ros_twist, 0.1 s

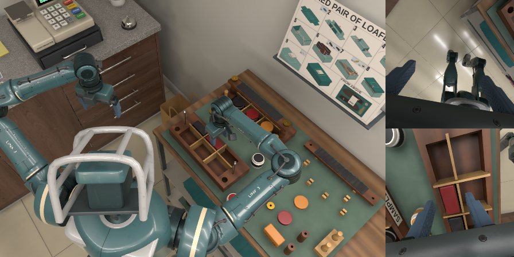R 481 -175 141, 2 -1 -100, -82 57 -2, 52. L 356 217 344, 0 0 -100, 0 -100 0, 110. Base. Camera -206 -276 1254, 53 16 -83, 28 -96 0

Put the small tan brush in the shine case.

right_twist: {linear: {x: -0.153, y: -0.147, z: 0.114}, angular: {x: 0.00, y: -0.01, z: -0.04}}
right_gripper: {position: 0.052}
left_twist: {linear: {x: 0.000, y: 0.000, z: 0.000}, angular: {x: 0.00, y: 0.00, z: 0.00}}
left_gripper: {position: 0.110}
cmd_vel: {linear: {x: 0.000, y: 0.000}, angular: {z: 0.00}}
